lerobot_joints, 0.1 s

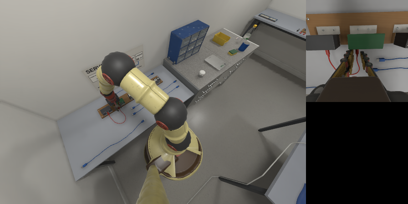R joints -22 21 37 91 0 32 17, 541 203 870, 0 0 -100, 8 -100 0, 24. Torso joints 255. Base. Camera 32 159 1728, 39 -26 -88, -55 -84 0
{"j1.pos": -21.7, "j2.pos": 21.1, "j3.pos": 36.5, "j4.pos": 90.7, "j5.pos": -0.3, "j6.pos": 31.5, "j7.pos": 17.3, "grip.pos": 18, "t1.pos": 255.0, "forward.pos": 0.0, "left.pos": 0.0, "turn_left.pos": 0.0}

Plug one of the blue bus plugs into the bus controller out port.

{"j1.pos": -21.7, "j2.pos": 21.1, "j3.pos": 36.6, "j4.pos": 90.7, "j5.pos": -0.3, "j6.pos": 31.5, "j7.pos": 17.3, "grip.pos": 24, "t1.pos": 255.0, "forward.pos": -0.1, "left.pos": 0.0, "turn_left.pos": 0.0}
